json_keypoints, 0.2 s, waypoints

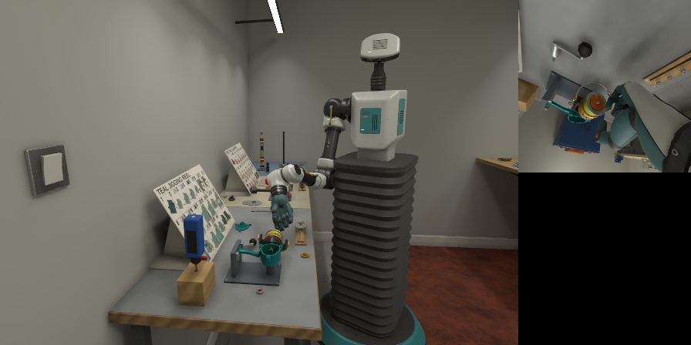R 612 -132 906, 85 53 -4, -12 13 -98, 13, tips 17 27 106, 17 67 108, 6 44 74, -10 40 66, -22 39 60. Base. Camera 1403 432 1300, -76 -61 -21, -62 78 -2
{"arm": {"points": [510.7, -195.1, 910.3, 614.5, -133.7, 922.1, 610.4, -129.4, 889.4], "thumb": [17.1, 27.0, 106.5], "index": [17.3, 66.8, 107.6], "middle": [6.5, 43.7, 74.1], "ring": [-10.2, 40.3, 66.1], "little": [-21.6, 39.0, 60.0]}, "base": [0.0, 0.0, 0.000]}

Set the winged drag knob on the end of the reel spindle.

{"arm": {"points": [509.9, -195.9, 916.0, 613.6, -134.3, 929.4, 609.2, -129.7, 894.0], "thumb": [17.6, 24.0, 111.5], "index": [17.3, 71.8, 114.1], "middle": [6.0, 44.2, 80.6], "ring": [-10.2, 40.3, 66.4], "little": [-21.3, 39.0, 60.2]}, "base": [-0.3, -0.3, 0.000]}
